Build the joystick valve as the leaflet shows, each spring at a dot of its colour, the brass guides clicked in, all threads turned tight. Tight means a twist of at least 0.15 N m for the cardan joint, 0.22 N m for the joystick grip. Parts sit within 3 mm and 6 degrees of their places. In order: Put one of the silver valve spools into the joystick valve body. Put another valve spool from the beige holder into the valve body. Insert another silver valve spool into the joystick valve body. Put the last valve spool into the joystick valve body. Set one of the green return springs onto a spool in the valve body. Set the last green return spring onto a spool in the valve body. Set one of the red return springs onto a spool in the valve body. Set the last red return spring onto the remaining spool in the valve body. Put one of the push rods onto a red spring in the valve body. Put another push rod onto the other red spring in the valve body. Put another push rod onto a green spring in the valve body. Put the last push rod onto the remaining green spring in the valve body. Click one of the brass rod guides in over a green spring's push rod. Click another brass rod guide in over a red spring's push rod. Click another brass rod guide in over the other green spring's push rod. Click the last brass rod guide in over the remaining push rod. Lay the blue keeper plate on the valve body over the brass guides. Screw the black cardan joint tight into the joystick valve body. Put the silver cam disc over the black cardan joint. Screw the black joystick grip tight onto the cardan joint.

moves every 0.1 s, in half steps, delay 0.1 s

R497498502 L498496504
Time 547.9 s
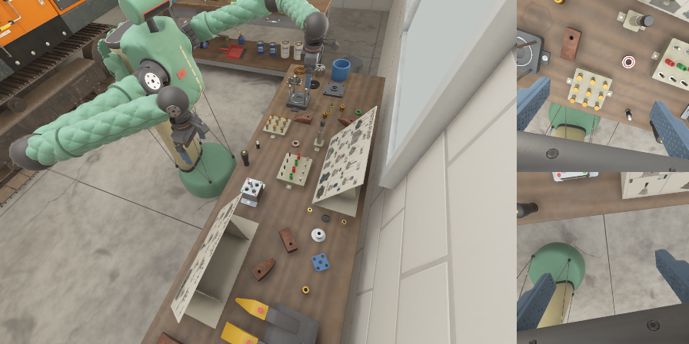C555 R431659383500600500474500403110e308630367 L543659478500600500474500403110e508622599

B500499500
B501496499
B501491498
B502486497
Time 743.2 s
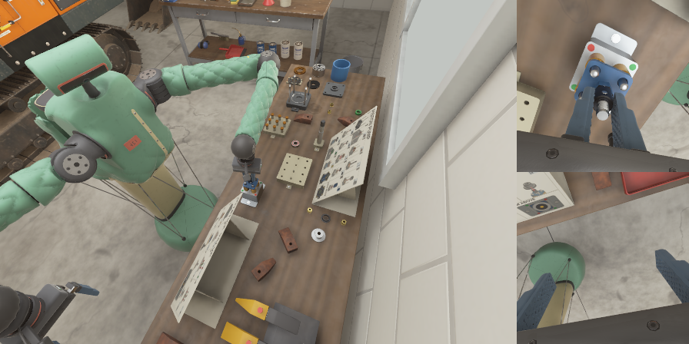C555 R377659254500600501459500409110e253631257 L474712383500600499403500526020e496655508

L500498506501618499500
L500498506501618499500
L500498506501618499500e502506487
L500498506501620499500
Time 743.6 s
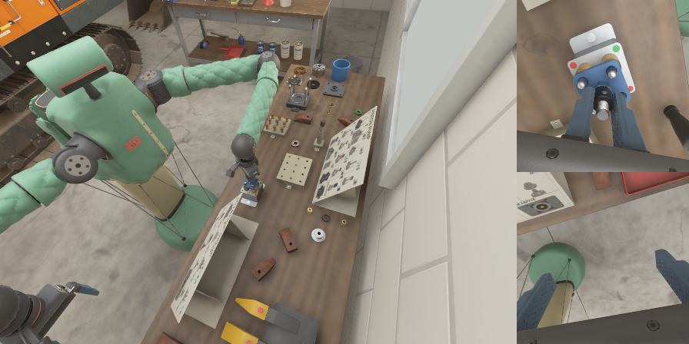C555 R377659254500600500459500409110e254632257 L474712383500600500444500583020e496656508

L500498506501618499500e502502487
L500498506501618499500
L501498504500620500500e502502493
L501498504500620500500
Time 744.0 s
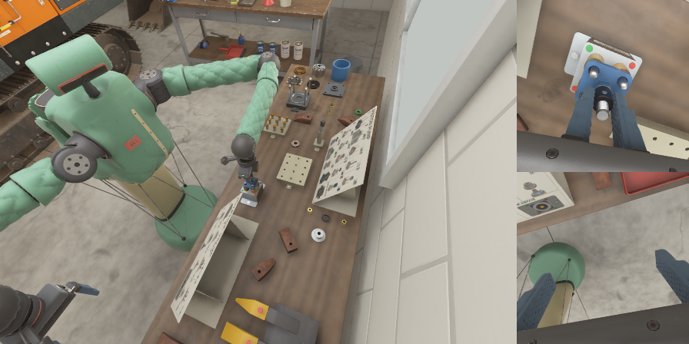C555 R377659254500600500459500409110e254631257 L474712383500600500532500595020e496656508

L501498504500614500500
L501498504500582500500e502506493
L500498503500550500500
L500498503500534500500
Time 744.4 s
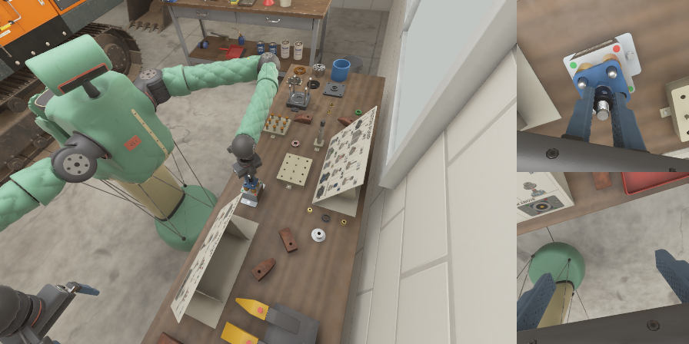C555 R377659254500600501459500409110e254631257 L474712384500600500584500554020e496657508

L500498503499532499500
L500498503499520499500
hold
hold
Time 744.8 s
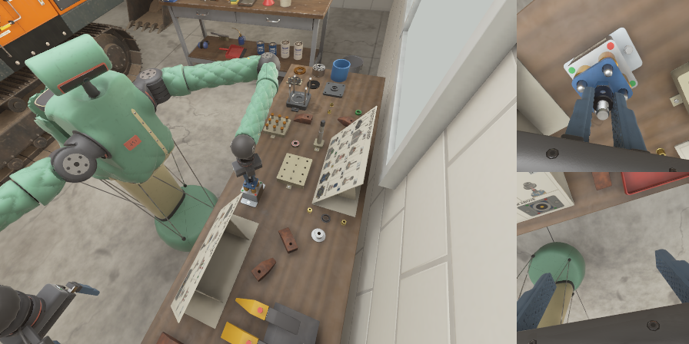C555 R377659254500600500459500409110e253631257 L474712384500600500592500540020e496657508

L498498504500502500512
hold
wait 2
L500494503
L500482503
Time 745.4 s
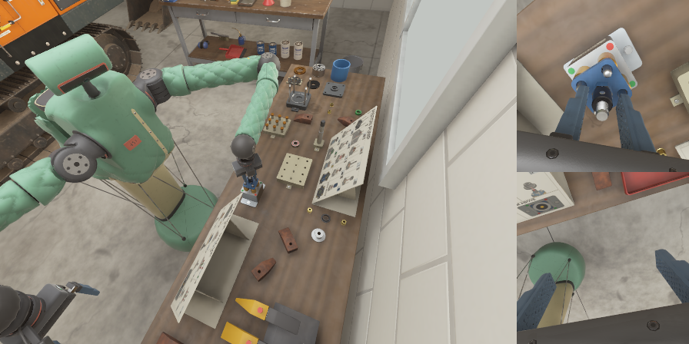C555 R377659254500600500459500409110e253631257 L474712384500600500592500540032e496657508

L499468501
L499454501e500476489
L500448500
L510452496500496500500
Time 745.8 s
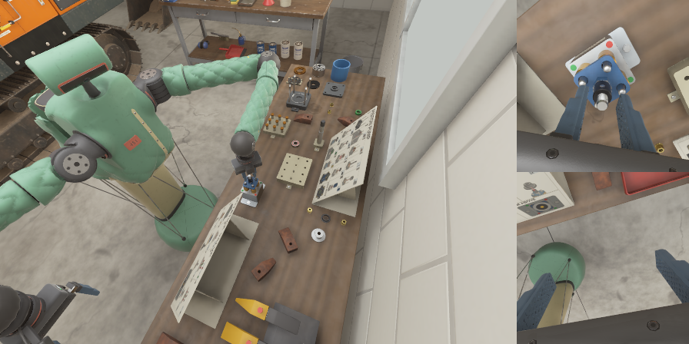C555 R377659254500600500459500409110e253631257 L474709384500600500592500539032e496654508

L525460486500488500500
L545490469500476500500
L564518455500468500522
L573534447500464500500e507516439
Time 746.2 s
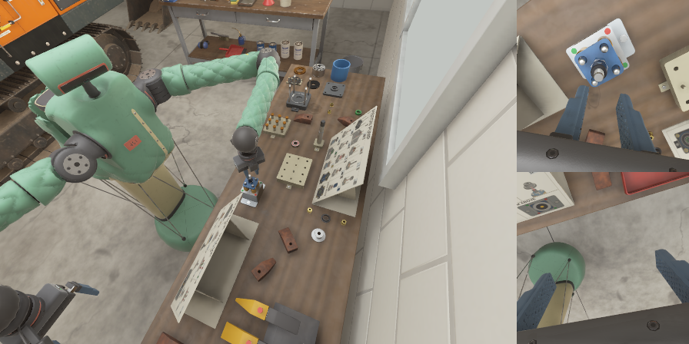C555 R377659254500600500459500409110e254631257 L479700380500600500588500547032e496651505

L578536442500462500500e507514439
L576532444499460499500e506516435
L576530447499460499500e504516434
L576534447500462497500
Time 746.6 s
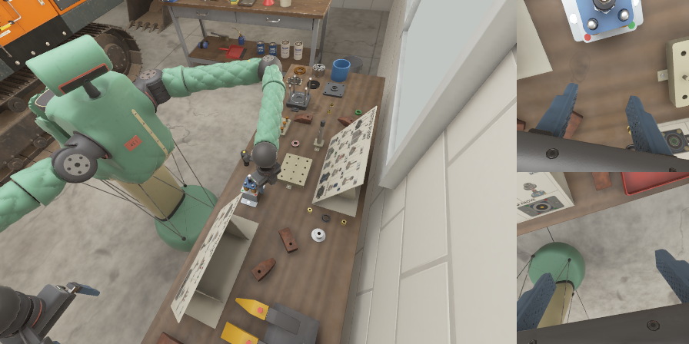C555 R377659253500600500459500409110e253631257 L495708368499600500573500569054e498654495

L579534444499462499500
L578534442499462499500
L579534444499460499500
L578534442499460499500e495518415
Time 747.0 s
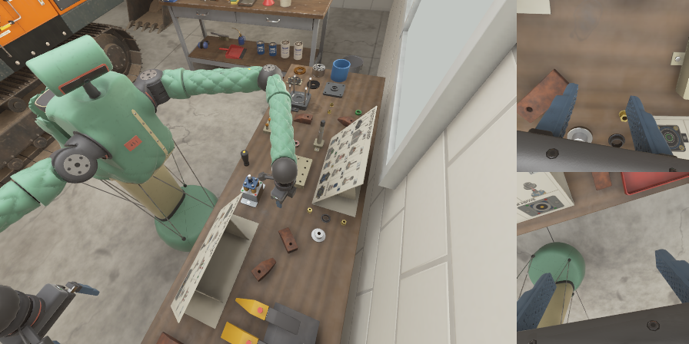C555 R377659254500600500459500409110e253631257 L511715356499600501552500586054e498658482

L576534444499460499500
L576532444500460497500
L576534447500462497500
L577532445499462499500
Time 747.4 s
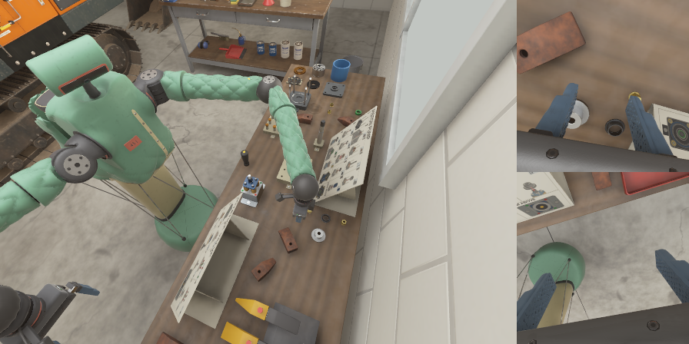C555 R377659254500600500459500409110e253631257 L527723344499600501526499597054e497661467

L572534448499464499500e476524394
L556538460499472499500
L536538475500482497500
L516526494
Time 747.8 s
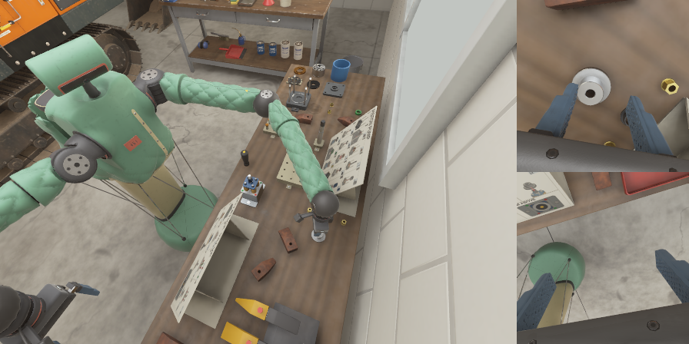C555 R377659254500600500459500409110e253631257 L542730333499600501501499600054e493665451

L504508499499498499500
hold
L497496503
hold
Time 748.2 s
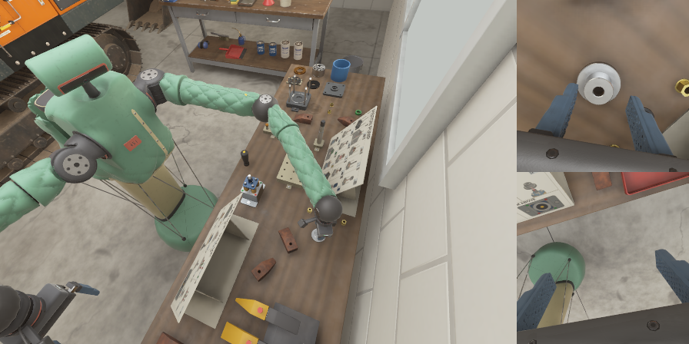C555 R377659254500600500459500409110e253631257 L544734332499600501498499600054e492668448

L500502497
L503512494
L502526496
L500536500499498499500
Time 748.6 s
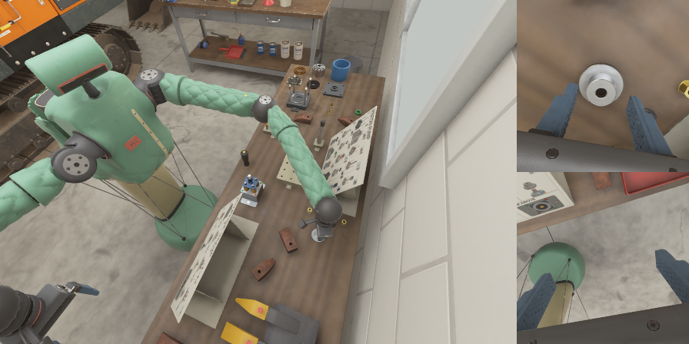C555 R377659254500600500459500409110e253631257 L544735331499600501498499600054e492668447

L499532501
L498522504
hold
hold
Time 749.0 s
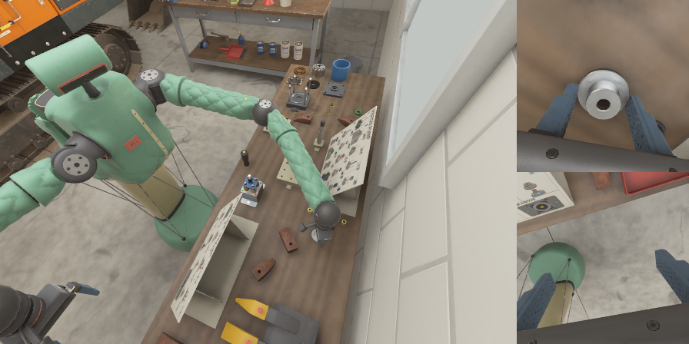C555 R377659254500600500459500409110e253631257 L545742331500600500497500600054e491672446

hold
L499496501500500500460
L499498501500500500460
L497498503500500500460
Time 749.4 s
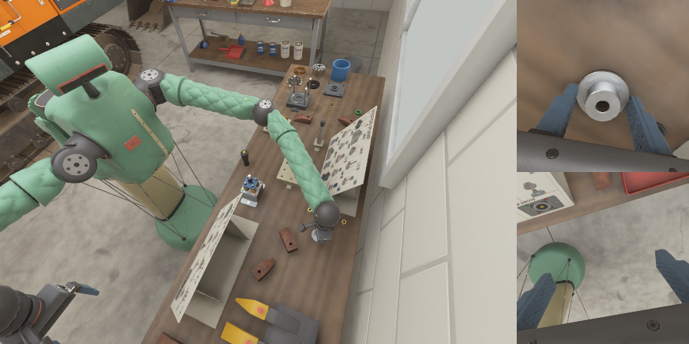C555 R377659254500600500459500409110e253631257 L544742331500600500497500600054e491672446

L498496504500500500460
L500496503500500500464
hold
L497486503
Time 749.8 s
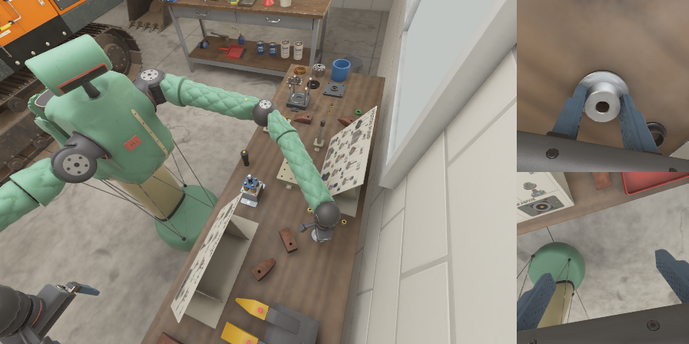C555 R377659254500600500459500409110e253631257 L545743331500600500497500600036e491673446

L497470503e494488481
L494446505e498476489
L488426511499496499500e503468497
L471416524499486501500e507466523
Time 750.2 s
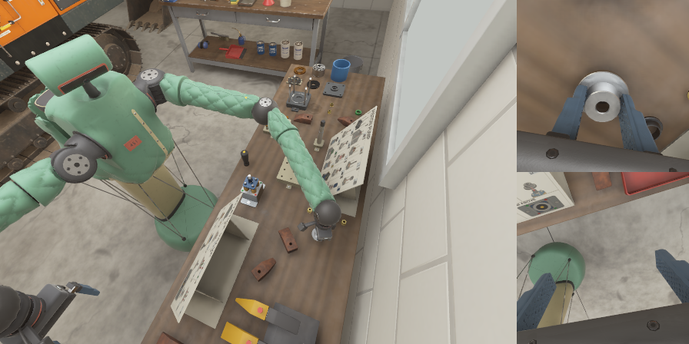C555 R377659254500600500459500409110e253631257 L544738331500600500497500600036e492669447

L447420543499474501500
L428436558500466500500
L419446566500460500500
L415452567501460501500e513482570
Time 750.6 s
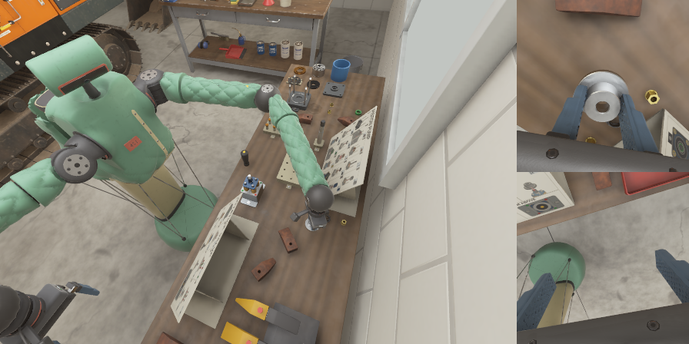C555 R377659254500600501459500409110e253631257 L535723338501600500482501598036e495662460

L416454566501460501500e509482563
L415452564501460501500e506480557
L415456564500460503500e503482560
Re514510492 L414454566499458501500
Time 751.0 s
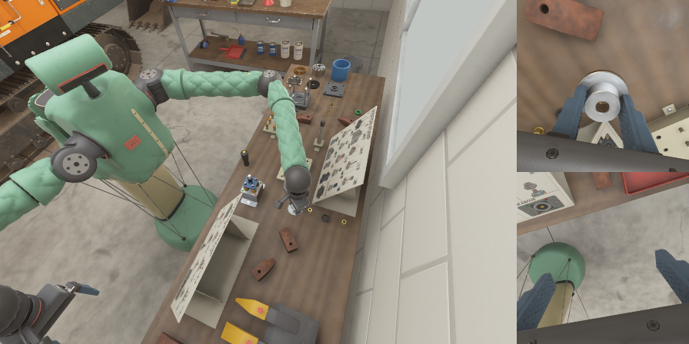C555 R377659254500600501459500409110e253630257 L518714351501600500455500589036e498657477

L415454567500458500500
L416450566501460501500
L415456567501460501500
L414454566501460501500
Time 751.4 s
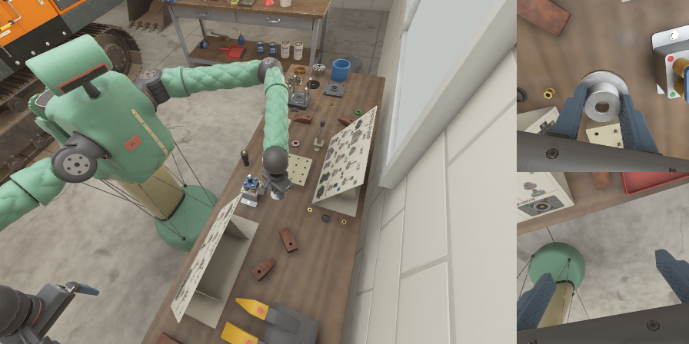C555 R377659254500600501459500409110e253631257 L501706364501600500432501573036e498652491

L415456564501460501500
L418458562500460503500e494482538
L422466560500462500500e494482538
L434486552500468500500e496492534
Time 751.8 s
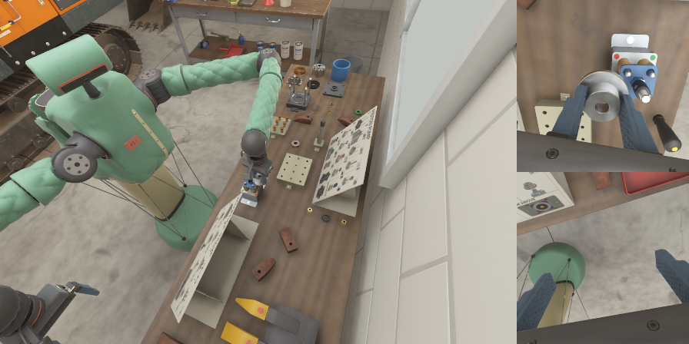C555 R377659254500600500459500409110e253631257 L484697376501600500414500551036e497648502

L459518535501480501500e499514514
L481530518501490501500e501520499
L493520507e503516497
Le502504493
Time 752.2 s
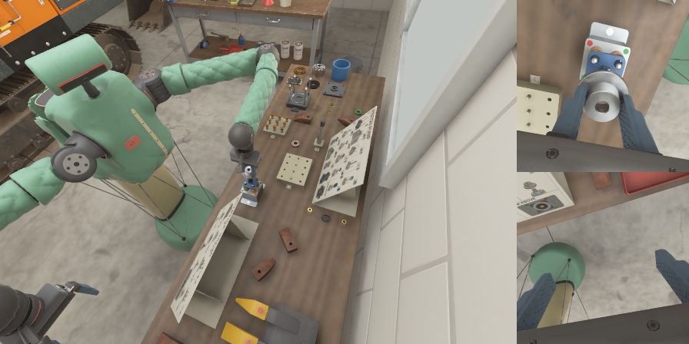C555 R377659254500600500459500409110e253631257 L475699384500600501407500536036e496648508

hold
hold
hold
L497500500
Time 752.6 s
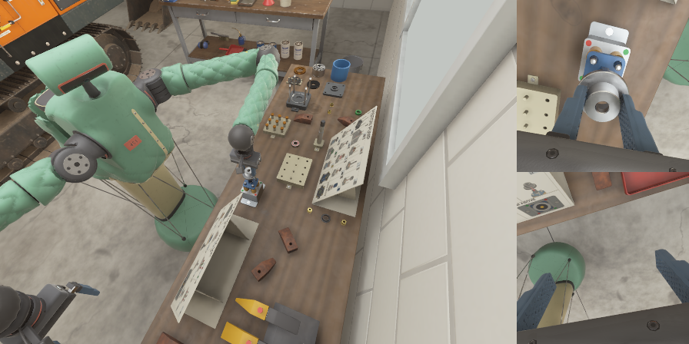C555 R377659254500600500459500409110e253630257 L474700384501600501407500536036e496648508

L497506497
L497520497
L497530500
L497536503
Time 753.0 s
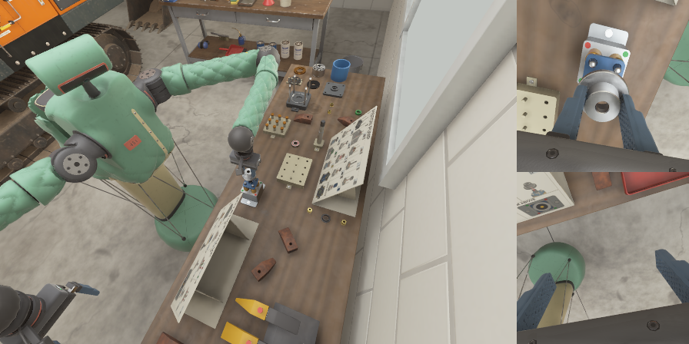C555 R377659254500600500459500409110e253631257 L474701383500600501407500536036e496649507

L498534504
L500528506
L497522503499500501511
L499508501
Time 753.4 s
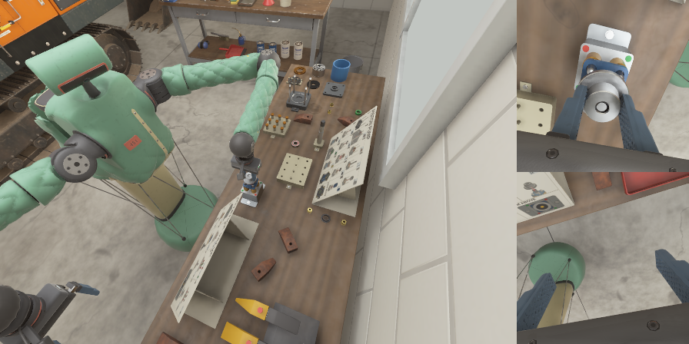C555 R377659254500600500459500409110e253630257 L474709383501600501407500536036e496654507

hold
hold
hold
hold
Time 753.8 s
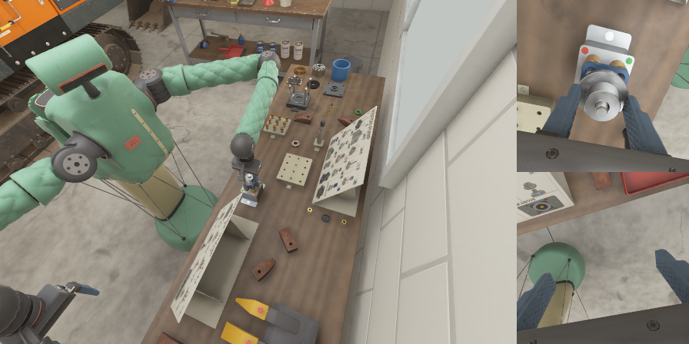C555 R377659254500600500459500409110e253630257 L474711383500600500407500536047e496655507

hold
L500478503e500484492
L498458504500498500500e500478494
L495448515500494500500e498476507
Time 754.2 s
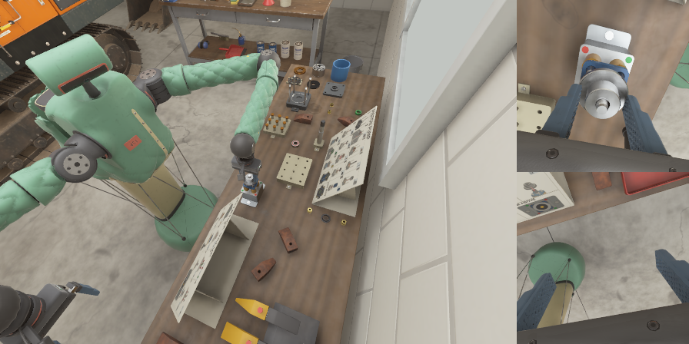C555 R377659254500600500459500409110e253631257 L474710383500600500407500536047e496654507

L490458534500488500500
L487482560500476500500
L484504583500468500509
L482520595500462500500
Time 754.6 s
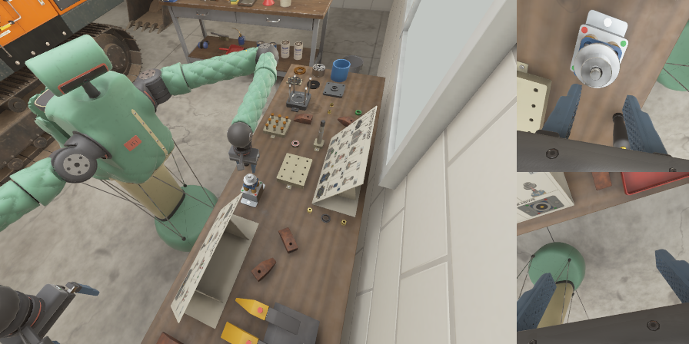C555 R377659254500600501459500409110e253631257 L472702391500600500403500524047e495649513

L480522597500462500500
L480522597500460500500e472512585
L479522595500460500500e468508586
L479520593500462500500
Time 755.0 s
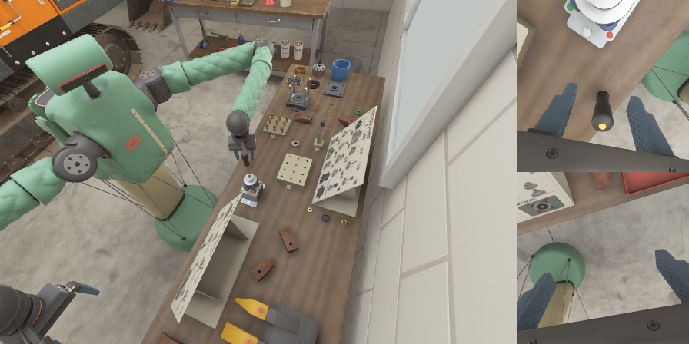C555 R377659254500600500459500409110e253631257 L468707410500600500400500497056e490652533

L480522591500464500500
L486528573500472500500
L491536549501480501500
L496526522
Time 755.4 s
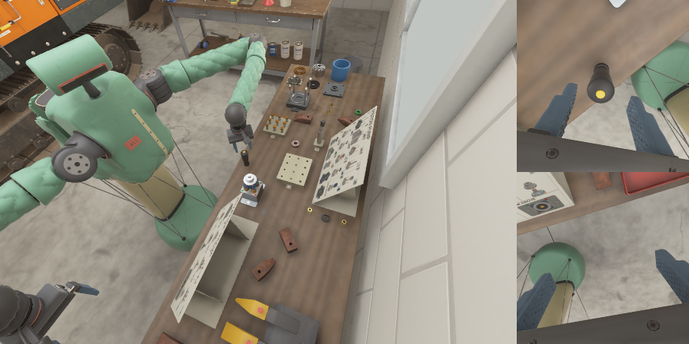C555 R377659254500600500459500409110e253631257 L465712425501600500403501476056e482655550

L498508507
hold
hold
L497514506
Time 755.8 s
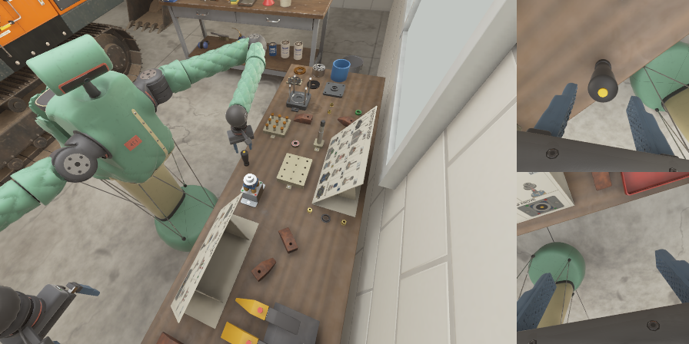C555 R377659253500600501459500409110e254631257 L465715428500600501404500472056e481657553

L497530506
L498540504
L499538501
L499538501
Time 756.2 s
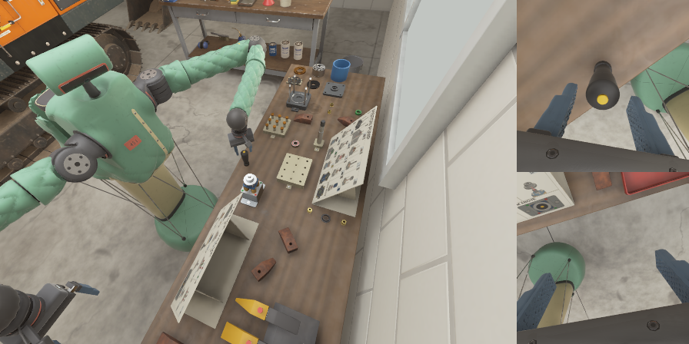C555 R377659254500600500459500409110e254631257 L465720428500600501404500472056e480659553

L499536501e504512496
L500528503
L500518503
L498510504
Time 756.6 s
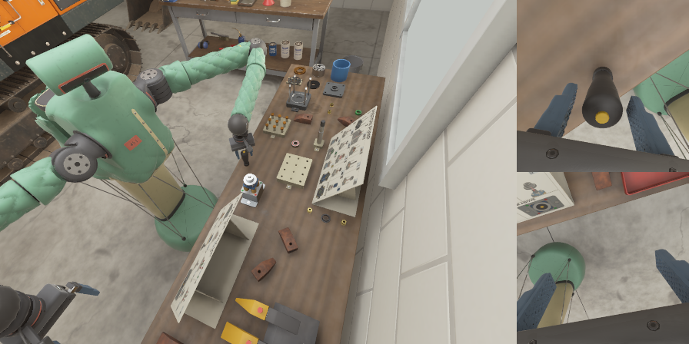C555 R377659254500600501459500409110e254631257 L465728428500600501404500472056e481662552

hold
hold
L499498501499500499460
L499498501499500499460
L499498501500500500460
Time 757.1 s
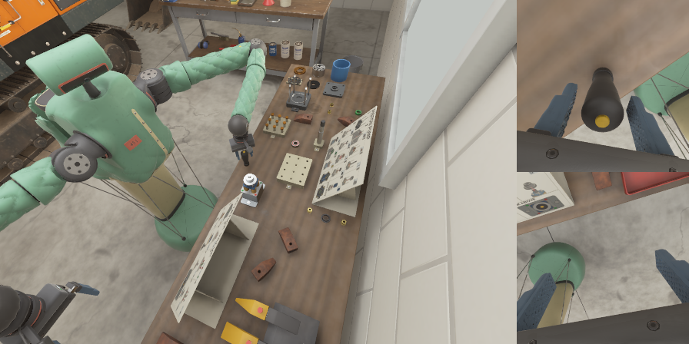C555 R377659254500600500459500409110e254631257 L465729428500600500404500472056e481663552

L500498503499500501460
L500498503499500501490
L498498504500500500490
L497488503500500500490
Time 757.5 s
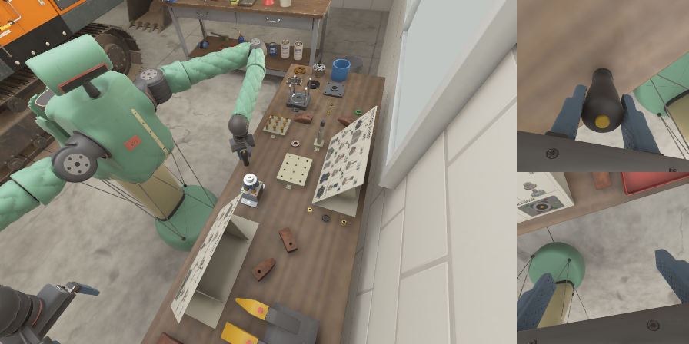C555 R377659254500600500459500409110e254631257 L465729428500600500404500472037e480663553

L499472501
L501450499500498500500
L500430494500496500500
L504418478500490500500
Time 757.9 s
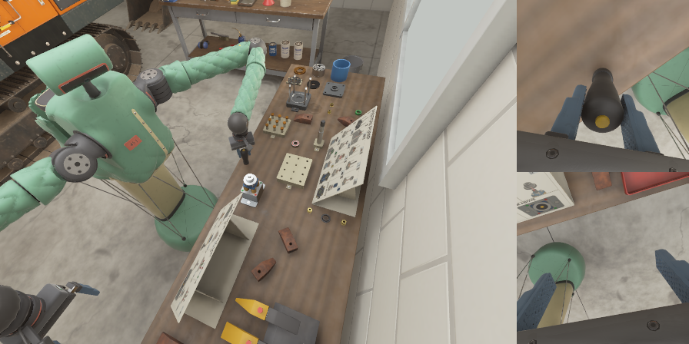C555 R377659254500600500459500409110e254631257 L465725428500600500404500472037e481661553

L509416454500480500500e528458445
L514416433500472500500e536452421
L516424423500466500500
L518426416500464500500
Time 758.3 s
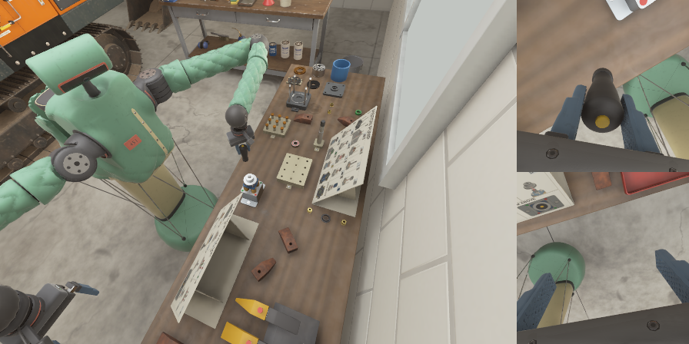C555 R377659254500600500459500409110e253631257 L466708419500600500408500460037e485653544

L518428416499464499500
L518428416499464499500
L515430419499464499500
L516432417499464499500e520460409
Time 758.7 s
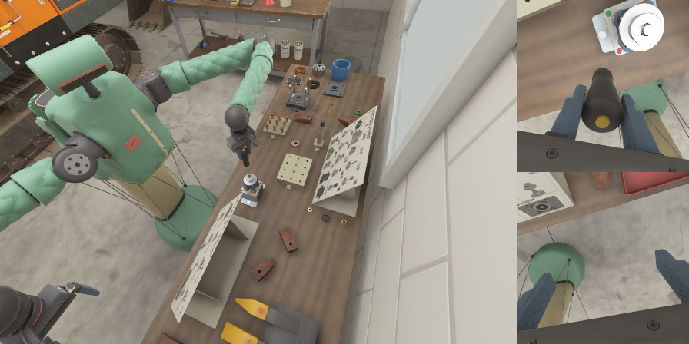C555 R377659254500600500459500409110e254631257 L470694401500600500422500438037e491645526

L515442421499466499500e515464413
L513470440500474500500e511480433
L509506462500484500500e509502451
L505524485499492499500e507514475
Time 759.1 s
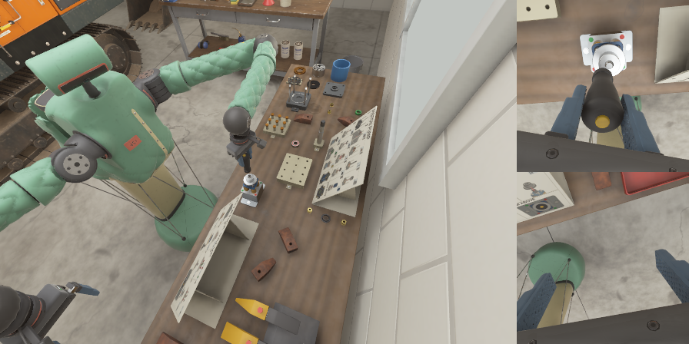C555 R377659254500600500459500409110e253631257 L473683385500600500438500422037e494637510

L500516500e503512486
L498502504e502506490
Le502504490
hold
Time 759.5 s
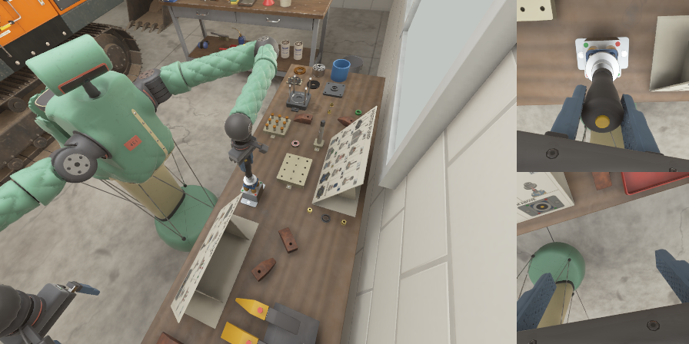C555 R377659254500600500459500409110e253631257 L474687383501600500441500419037e495639508

hold
L499500501
L499502501
L497504503
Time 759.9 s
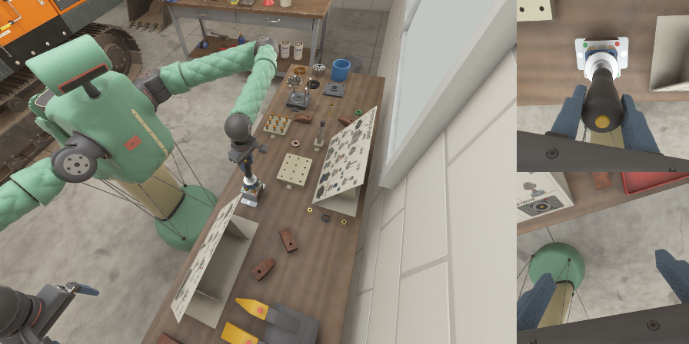C555 R377659254500600501459500409110e253631257 L474687383501600500441500420037e495639507

L498504504499500501500
L498502504
L500500503
L499502501
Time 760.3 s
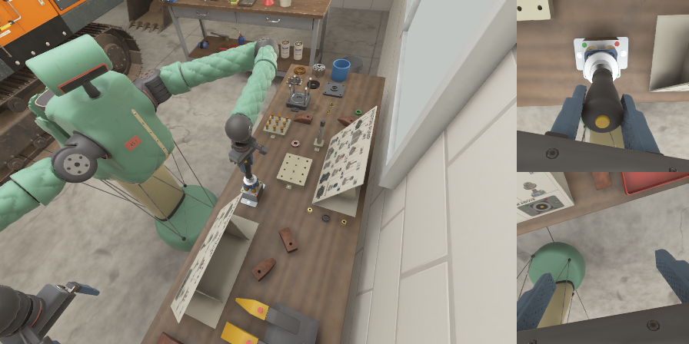C555 R377659254500600500459500409110e253631257 L474688383500600499441500419037e495640508

hold
hold
hold
L500496503
L500492503
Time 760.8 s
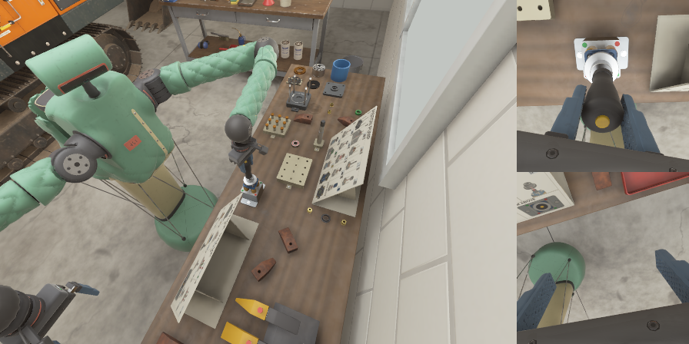C555 R377659254500600500459500409110e254631257 L474688383500600500441500419037e495640507

L501492504
L503494506
hold
L500500506
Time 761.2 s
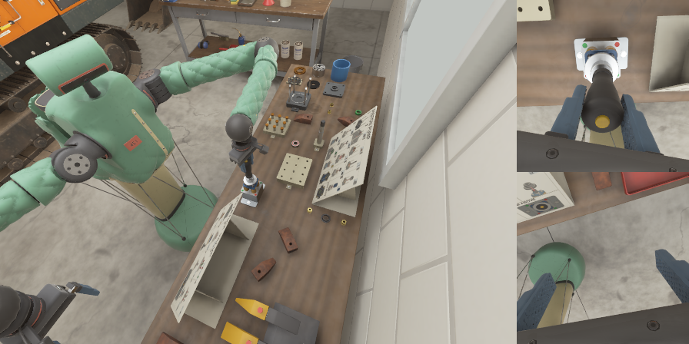C555 R377659254500600500459500409110e253631257 L474688383500600499441500420037e495640508

L498502504
L500502503
L499500501
L499500501
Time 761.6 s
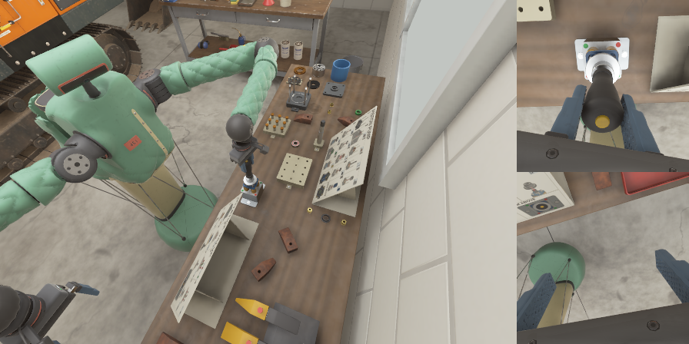C555 R377659254500600500459500409110e253631257 L475689383500600499441500419037e495640508

hold
hold
L497498503500544500500
L497498503500590500500e505516493
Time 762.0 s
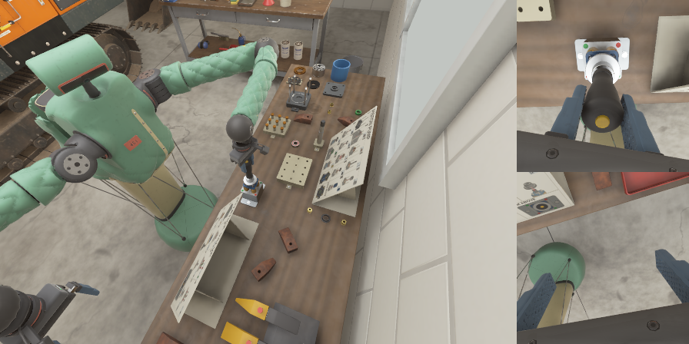C555 R377659254500600500459500409110e253631257 L475689383500600500439500421037e495640508

L498498504500614500500
L498498504500618500500e503516489
L498498504500616500500
L500498503500614500500
